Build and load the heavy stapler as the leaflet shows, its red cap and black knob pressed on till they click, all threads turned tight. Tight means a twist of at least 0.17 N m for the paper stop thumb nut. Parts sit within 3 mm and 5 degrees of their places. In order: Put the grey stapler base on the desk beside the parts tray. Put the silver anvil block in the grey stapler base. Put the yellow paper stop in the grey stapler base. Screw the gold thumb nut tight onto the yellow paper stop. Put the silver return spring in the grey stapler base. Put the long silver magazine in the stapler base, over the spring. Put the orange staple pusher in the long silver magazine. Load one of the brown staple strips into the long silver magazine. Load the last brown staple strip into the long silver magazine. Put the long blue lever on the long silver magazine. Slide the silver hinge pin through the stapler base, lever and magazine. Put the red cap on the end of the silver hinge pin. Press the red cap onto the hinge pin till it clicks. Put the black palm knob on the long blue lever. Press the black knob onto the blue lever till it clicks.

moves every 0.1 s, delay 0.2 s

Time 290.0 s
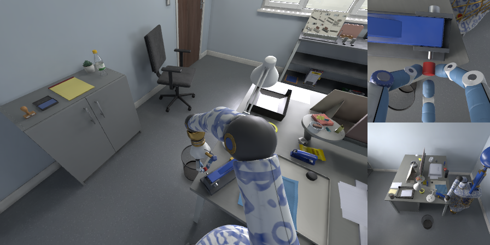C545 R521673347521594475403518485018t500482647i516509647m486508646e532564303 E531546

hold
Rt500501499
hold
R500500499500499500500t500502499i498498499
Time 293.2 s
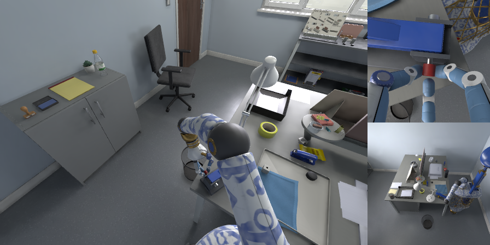C545 R522678344535583457407528478014t500483646i514509646m490506644e526577311 E531546

Rt500501500i499498500m498501501
R500500500498500499500
R500500500496500498500t500502499i497497499m501500500
R500501499495500497500m501500500
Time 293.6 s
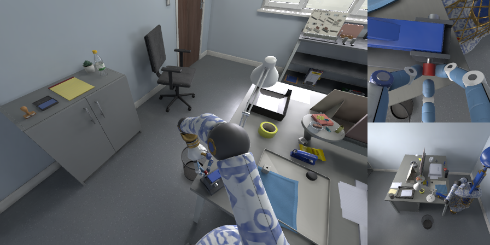C545 R522678344535584458407528478017t500483646i515509646m487507645e526577311 E531546

R501501499495500497500i498498499m500501500
R501501499497500498500
R501500499499500499500i499498499m499501500
Rt500501499m499500500
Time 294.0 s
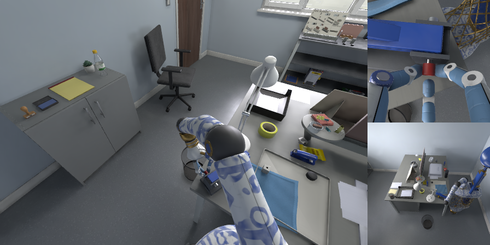C545 R523678344538579452408530476017t500483646i515509647m488507645e525582313 E531546

Rt500501500
hold
R500500499t500504499i495496498m503498499
Rt500505498i495496497m504498498
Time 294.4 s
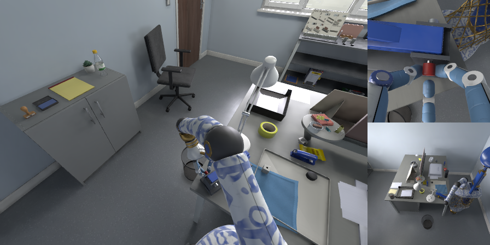C545 R523679344539578451408530476018t500482646i515509647m487508646e525582313 E531546

Rt500504498i496497498m502499499
Rt500501499i499498499m499500500
Rt500499500i501500500m497501501
Rt500498500i502500500m497502501
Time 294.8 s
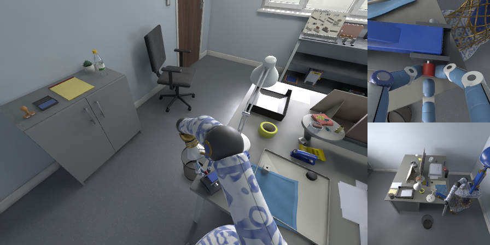C545 R523679343539578451408530476014t500483646i514509646m490506644e524582313 E531546

Rt500498500i503501500m497502501
Rt500497500i503501500m497502500
Rt500496500i503502500m496502500
Rt500495500i505502500m494503500
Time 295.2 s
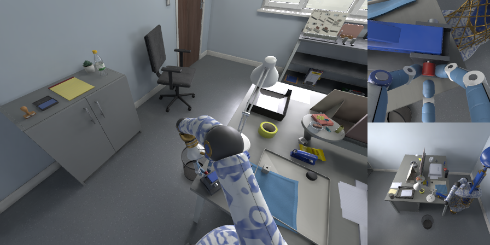C545 R523679343539578451408530476019t500481646i516509646m487508645e525582313 E531546

Ri504502500m494503501
hold
Rm497502501
R500494500t500494500i507504501m494504501
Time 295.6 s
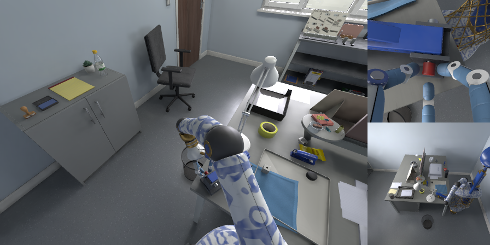C545 R523679343539578451408530476029t500476646i520511646m481510645e525582313 E531546

R500486500t500489500i514508500m489506500
R501482499502503499500t500484500i520511500m486508500
R501484497506509496500t500482500i527513499m484509500
R501488496509513495500t500482500i527513499m483510500
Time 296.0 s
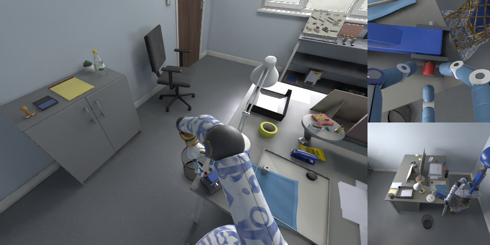C545 R523675343539578451408531476046t500468646i525517646m473515646e525579311 E531546

R500492497510514494500t500482500i516509500m483510500e496485489
R501495497510514494500t500482500i511507500m483510500e495487490
R500496497510515495500t500482500i509506501m484510500
R501496497510515495500
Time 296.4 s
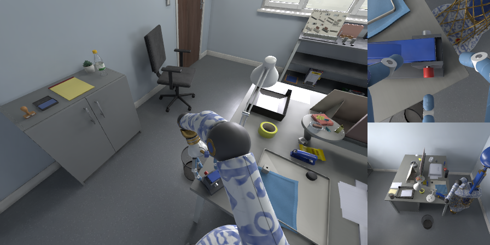C545 R523671342536581455408538495090t500449647i551529646m457525647e524574308 E531546

R501496497509515495500
R500497496509515495500
R501498496509515496500i501500500
R501498497509515496500m499500500
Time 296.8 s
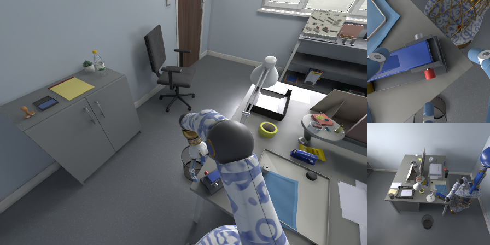C545 R523669341533585459413544522120t500432647i559535647m441534647e524569304 E531546

R501498497509516496500
R500497497509516496500
R501497497509516496500
R500498496508516497500
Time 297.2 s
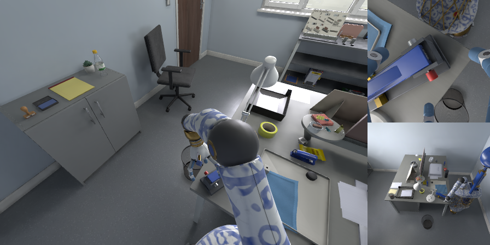C545 R523669340529588463424544548122t500431647i560535647m441534647e524564300 E531546

R501499496508516497500
R501498497508516497500
R500498497508516497500
R501499497508516497500
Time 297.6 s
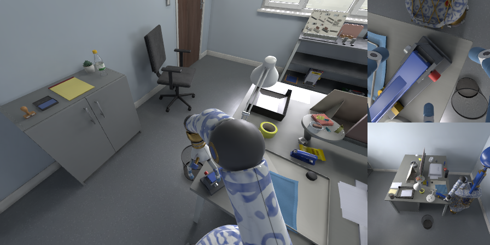C545 R523668339525591468441540570122t500431647i560535647m440534647e524560296 E531546

R500499496507516498500
R500498496507517498500
R501498497507517498500
R501499497507517499500
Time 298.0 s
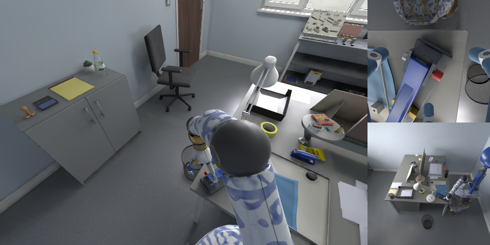C545 R523667337521594474465532588122t500431647i560535647m440534647e523556292 E531546

R500499497507516499500
R501499496507517499500
R501499496506517499500e497494490
R500499497506517499500
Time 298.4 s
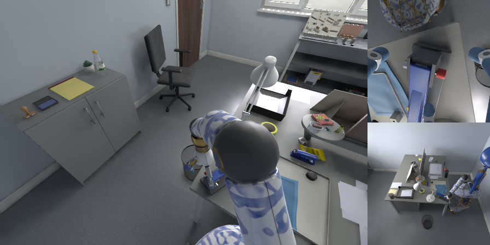C545 R524667336517596479490523597122t500431647i560535647m440534647e524553288 E531546

R500499497506517499500
R501498496506517500500
R501498497506518500500
R500499496506518500500
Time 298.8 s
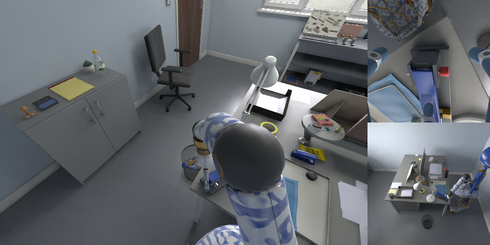C545 R524667335513598484516514598122t500431647i560535647m440534647e523550284 E531546

R500499496505517500500
R501499497505517501500
R501499497505518501500
R501499497505518501500
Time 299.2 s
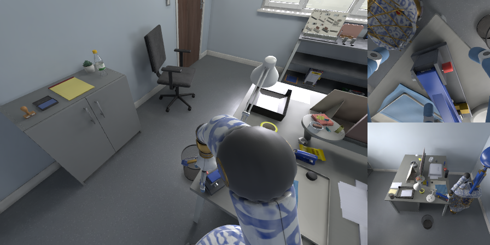C545 R524666333509599489538507592122t500431647i560535647m440534647e523549281 E531546

R500499496505517501500
R500499496505518502500
R500499496504518502500
R501499497504517502500
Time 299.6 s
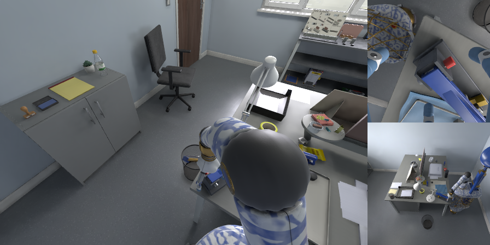C545 R524666332505600494561502579122t500431647i560535647m440534647e524546278 E531546

R501499497504517502500
R500499497503513502500
R500499499501506501500
hold
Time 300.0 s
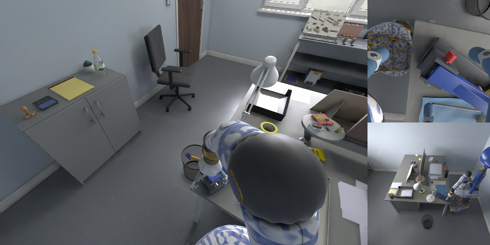C545 R524666331501600499580500559122t500431647i560535647m440534647e526544275 E531546

hold
R500501500
R500508500
R500516500
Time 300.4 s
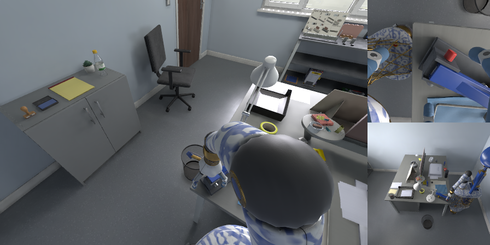C545 R524666331500600500583500555122t500431647i560535647m440534647e526544274 E531546

R500519499
R500517499500500501500
R501514500
R500511500
